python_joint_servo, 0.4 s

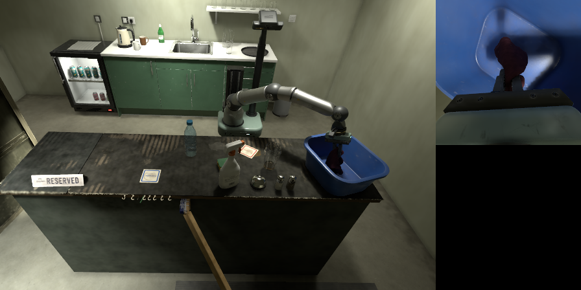R joints -34 51 25 45 -25 69 92, 586 509 124, 27 18 -95, -58 -75 -31, 12. Torso joints 539. Base. Camera 1520 -148 934, -77 2 -64, 0 100 4
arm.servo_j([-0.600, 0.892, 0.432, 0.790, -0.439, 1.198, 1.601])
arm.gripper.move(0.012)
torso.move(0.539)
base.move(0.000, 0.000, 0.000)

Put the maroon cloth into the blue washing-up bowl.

arm.servo_j([-0.607, 0.947, 0.412, 0.803, -0.450, 1.110, 1.602])
arm.gripper.move(0.007)
